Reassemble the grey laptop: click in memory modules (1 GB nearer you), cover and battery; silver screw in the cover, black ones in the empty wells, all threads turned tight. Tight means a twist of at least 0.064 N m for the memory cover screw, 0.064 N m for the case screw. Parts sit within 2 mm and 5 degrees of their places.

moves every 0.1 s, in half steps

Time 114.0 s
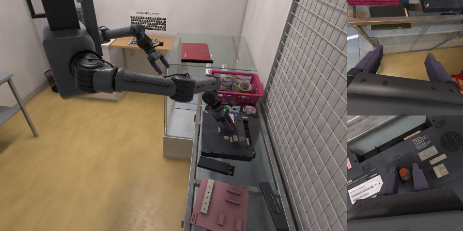C537 R584693475559576473458500409033e511609435 L491656572561574472459500409094e383619623

R502480500
R504472501
R502482500
hold
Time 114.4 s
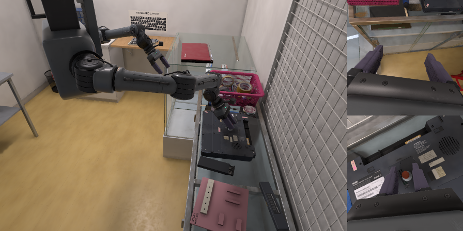C537 R584689475558576473458500409033e512606435 L490655573561574472459500409094e383619623

hold
R500498500500500500467
hold
hold
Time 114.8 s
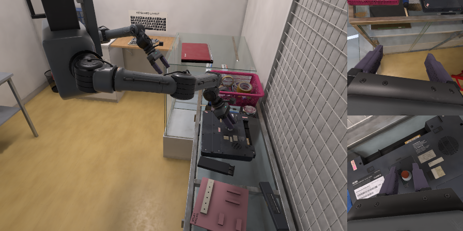C537 R584688475558577473458500409033e512605434 L490655573561574472459500409094e383619623

hold
hold
hold
hold
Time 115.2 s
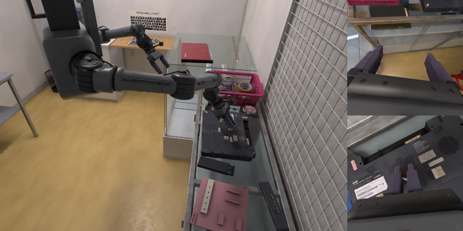C537 R584688475558577473458500409015e512605435 L490655573561574472459500409094e383619623

hold
hold
R502498500
R502496500
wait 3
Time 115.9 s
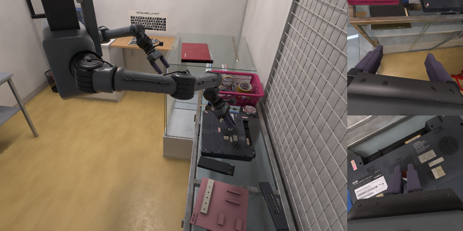C537 R584688475558577473458500409014e512605434 L490655573561574472459500409094e383619623

R500498498511500493500
R499498496520500489500
R499498496526500488500
R499496496528500487500
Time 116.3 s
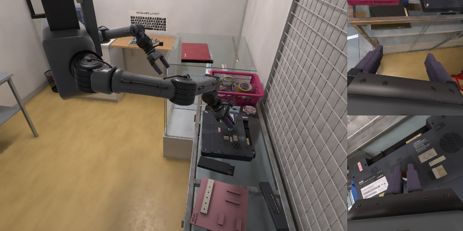C537 R584688474563576484458516410014e511605425 L490656572561574472459500409094e383619623

R499482496518500491500
R495470489
R488470466491500504500
R479478439478500512500
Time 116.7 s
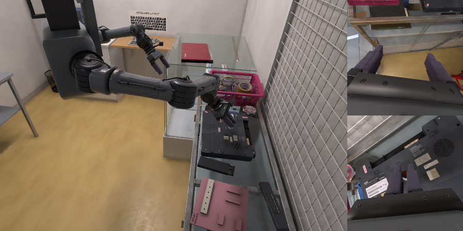C537 R582683471565575486459519411014e511603416 L490655573561574472459500409094e383619623

R473484422472500513500
R473486422474500512500
R484492450483502508500
R494498483
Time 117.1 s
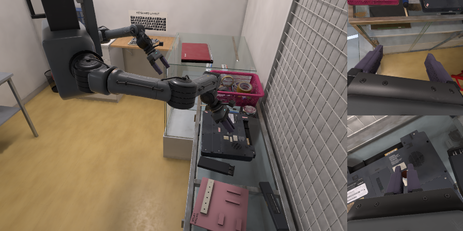C537 R577680456558577473458500409014e510600412 L490656572561574472459500409094e383619623

hold
hold
hold
R511500460500494500500
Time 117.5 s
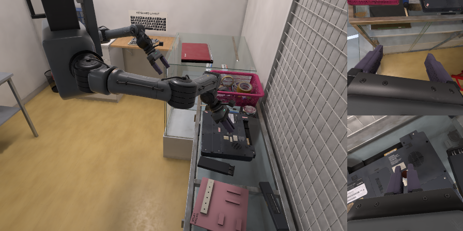C537 R577680456558577473458500409014e510600412 L490656572561574472459500409094e383619623

R519500419500490500500e476488419
R523498400500488500500e469482407
R522496404500488500500
R520496406500488500500
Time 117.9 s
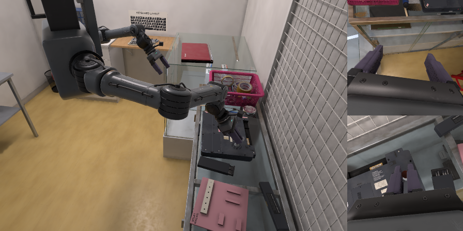C537 R583679434560577478466499406014e504597394 L490655573561574472459500409094e383619623

R522498404500488500500
R522498404502488500500
R522496406502488500500
R522496406500488500500
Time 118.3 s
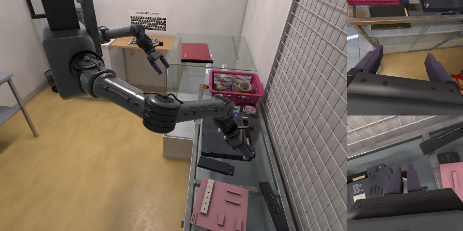C537 R588678413562577484475500403014e494597378 L490655572561574472459500409094e383619623

R522498406500488500500
R520498406500488500500
R520498413500490498500
R511498446
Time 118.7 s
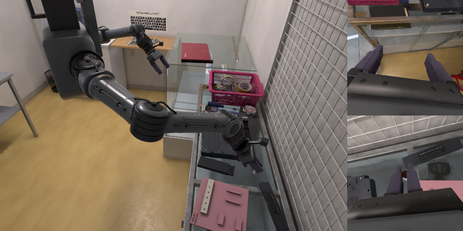C537 R593678393563577489483500402014e486597370 L490656572561574472459500409094e383619623

hold
R500500502500500500500
hold
hold
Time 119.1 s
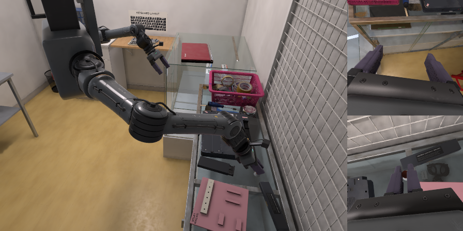C537 R593678393564576489483500401014e485598369 L490655573561574472459500409094e383619623

R518512471500492500500
R535526440500484500500
R542530426500482500500e514506513
R541530430500482500500
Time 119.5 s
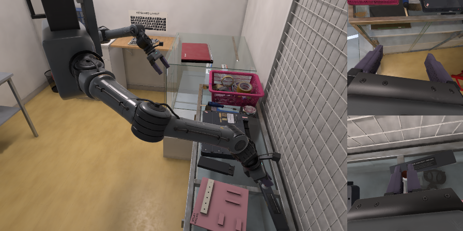C537 R599683382564577495492500400014e487599371 L490656572561574472459500409094e383619623

R540528437500484500500
R531532443500486500500
R518534465500492498500
R507534486
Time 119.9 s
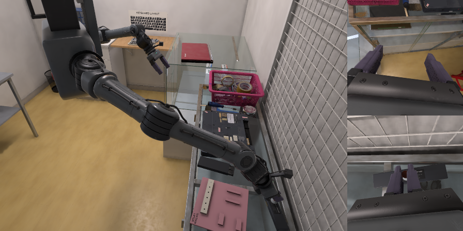C537 R606690371564577502503500400014e493604378 L490655572561574472459500409094e383619623

R500526498
R498518500500500500500
hold
R498508500
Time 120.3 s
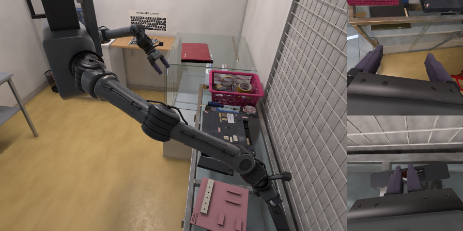C537 R606693370565576502502500400014e493606379 L490655572561574472459500409094e383619623

R498496500
R498482500
R502468500
R504462499
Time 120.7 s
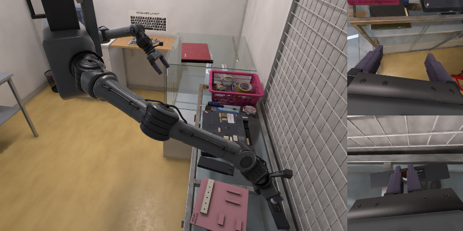C537 R606689371564577502503500400014e493604378 L490655573561574472459500409094e383619623

R502462500
R500466498
R500478500
hold
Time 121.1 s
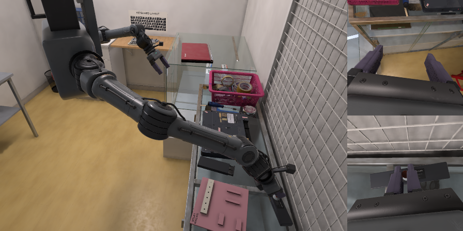C537 R606683370564577502502500400014e491601375 L490655573561574472459500409094e383619623

hold
hold
R504478534 L514508457500498498500
R506462568500502500500 L529518417500494498500
R510464584500504500500 L537520400500494498500
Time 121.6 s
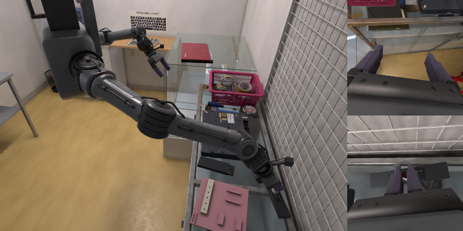C537 R606681376564577501502500400014e491599375 L492657566562574473460500408094e390622621

R509482588500504500500 L536518403499494496500
R508494593500504500500e523490525 L532520404499494496500
R508496593500504500500 L532520404500494498500
R510498590500504500500 L536518403500494498500
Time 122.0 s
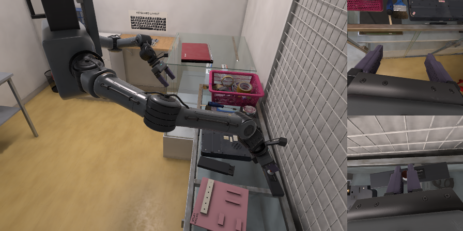C537 R608677398564577499498499400014e495597380 L501662542565572476465500406094e408630612

R510500590502504500500 L534520403499494496500
R508502591502504500500 L532522404499494496500
R506504591500504500500 L534522405498494499500
R508504591500504500500 L537524407498494499500
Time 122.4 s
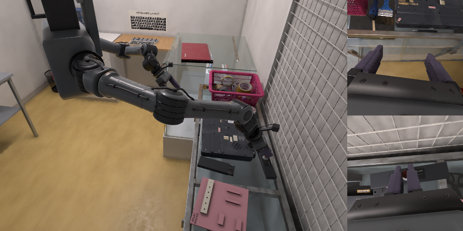C537 R609678418564577497495500400014e502598390 L509667520567571478469500405094e423636598

R510502590500504500500 L540530410499494496500
R507502589500504500500 L543536415498492492500
R508502591500504500500e526500566 L548542420497490488500
R508504591500504498500 L552550428496490484500
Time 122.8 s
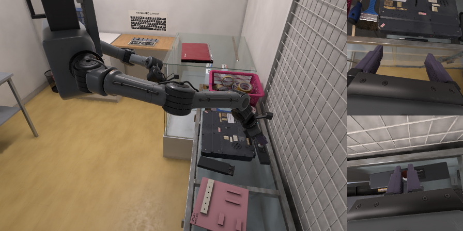C537 R611679436564577495492500400014e508599404 L518673503571568481474500403094e433641583

R508502591500504498500 L557556437496490483500
R507502589500504500500 L559560446496488483500
R508502591500504500500 L560558452495488481500
R510502590500504500500 L557550463496492484500
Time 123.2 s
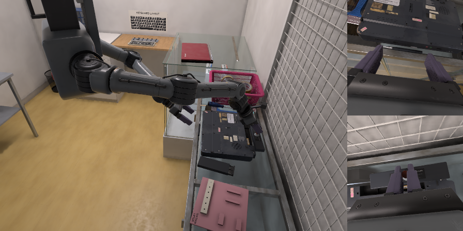C537 R613680459564577493489500401014e512602422 L532688488581557487484500401094e441639571

R506502585500504500500 L552542475500496490500
R505500552 L546536487
R501498514 L541528492500500498500
R501498496 L532516494
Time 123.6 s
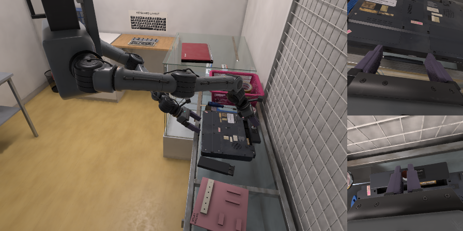C537 R613681471564577491487500401014e512604434 L541695484584553489486501401094e445639559

L522506497
L519500502
L521500501
L527500502
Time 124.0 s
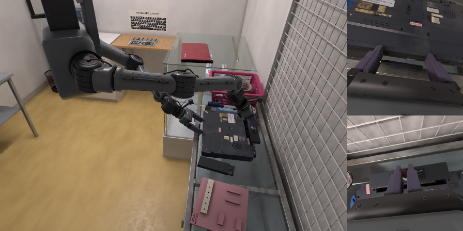C537 R613681471564577492487500401014e512604434 L545697483584553488486500401094e446638556

L527500502
L517502502
hold
L500502502
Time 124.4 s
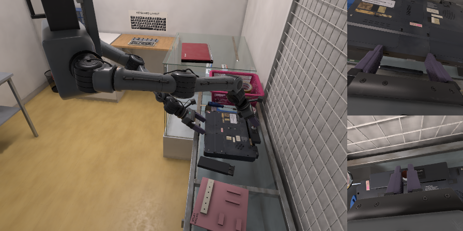C537 R613681471564577492487500401014e512604434 L548696483584553488486500401094e446638554

L493502504
L493502504
hold
hold
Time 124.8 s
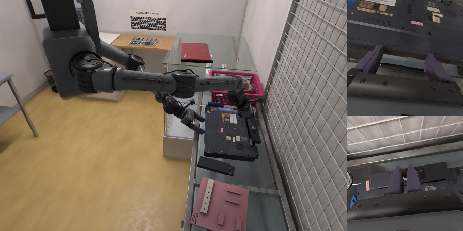C537 R613681470564577492487500401014e512604434 L547697483584553488486500401094e446638556

hold
hold
R498506500
R498514500500502500500
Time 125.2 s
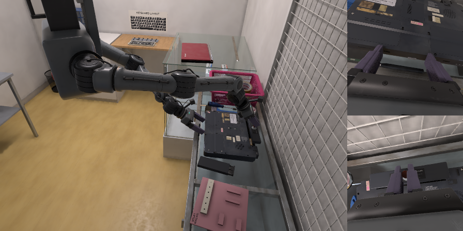C537 R613681470564577492487500401014e512604434 L547697483584553489486500401094e446638556

R498514500
R500510500
R501510498
R500516500
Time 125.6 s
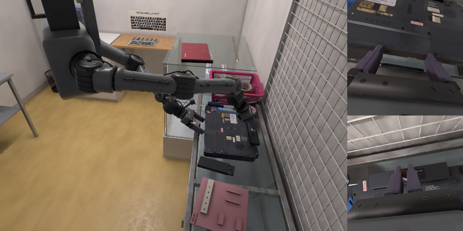C537 R613684470563577491486500401014e512606435 L547697483584553489486500401094e446638556

R500516502
R500512500
hold
R498504500
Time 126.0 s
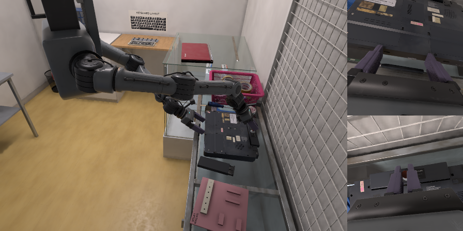C537 R613687470564577491486500401014e511607436 L547697483584553489486500401094e446638556

hold
hold
R498506500 L498500500
R496512501
R496516499
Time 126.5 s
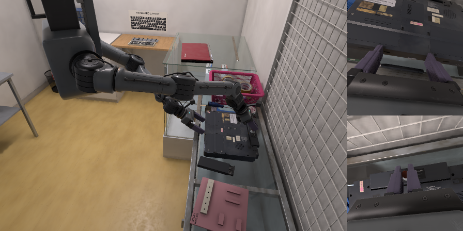C537 R613687470564576491486500401014e511608436 L547696483584553488486500401094e446638556

R494520499
R492524500
R491526498
R491522498
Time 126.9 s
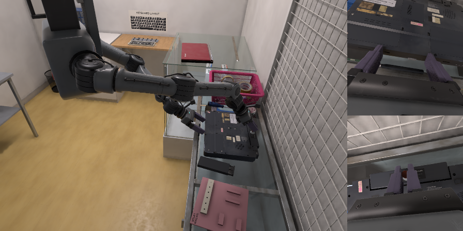C537 R613688470565576491486500401014e511608435 L547696483584553489486500401094e446638556

hold
hold
R496510499
R498502500
R500496500
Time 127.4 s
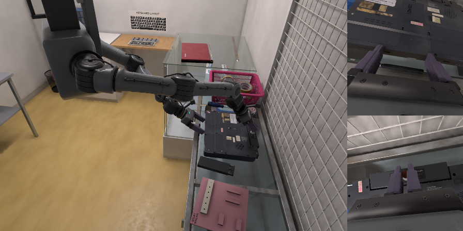C537 R613688470564576491486500401014e511608436 L547697483584553489486500401094e446638556

R500492500
hold
hold
R500490500
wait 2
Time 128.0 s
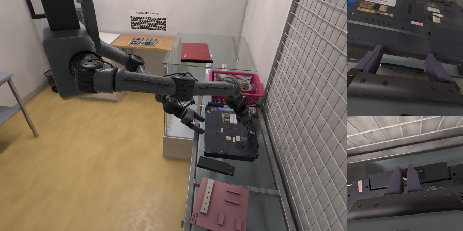C537 R613688470564577491486500401014e511608436 L547697483584553489486500401094e446638556

R500494498510500498500
R499496496522500497500
R499496496530500497500
R499492496532500496500
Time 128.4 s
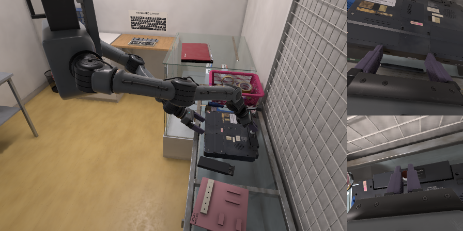C537 R613688469565576503486515402014e511608427 L547697483584553488486500401094e446638556

R497478497522500497500
R495468489506500499500
R490472466490500500500e500470473
R479480439478500503500
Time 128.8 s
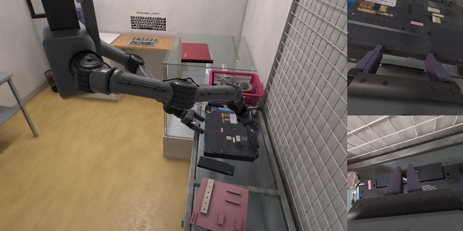C537 R611682464566575503486517402014e511604417 L547696484584553489486500401094e446638556

R471484423470500505500
R470488421470500505500
R484492450483500504500
hold
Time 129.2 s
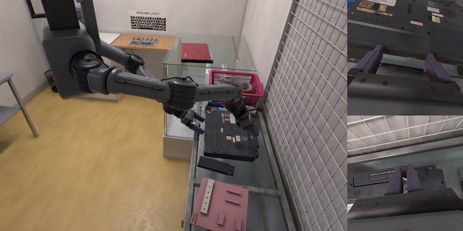C537 R606680451563577491486500401014e510600410 L547697483584553488486500401094e446638556

hold
hold
hold
hold
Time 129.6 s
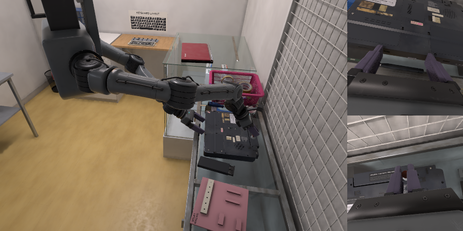C537 R606680451563577491486500401014e510600411 L547697483584553489486500401094e446638556

R473500465500504500500 L480482503
R444502429500508500500 L459464508
R434504415500508500500 L451460512
R437504419500508500500 L451462520500502500492
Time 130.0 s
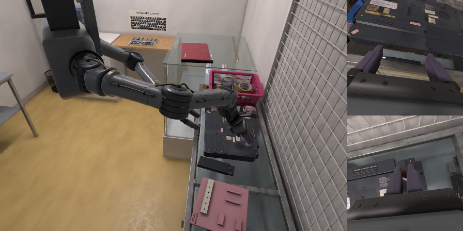C537 R597680439563577488482500402014e505598396 L540690485584553488486500401094e444637564

R439502420500508500500 L453460544501504504500
R437502419500508500500 L453460567501506506483
R437504419500510500500 L452466582502508508500
R437504419500510502500 L453470588502508508475
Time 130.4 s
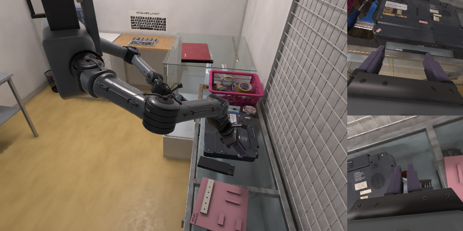C537 R581681418562576484474500403014e494598378 L527681501581557485481501402078e437635582

R439504420500508502500 L458470589502508508500
R439504418500508500500 L458470589502508510489
R437502419500508500500 L456470589502508510500
R437502421500508500500 L456472589502508508491
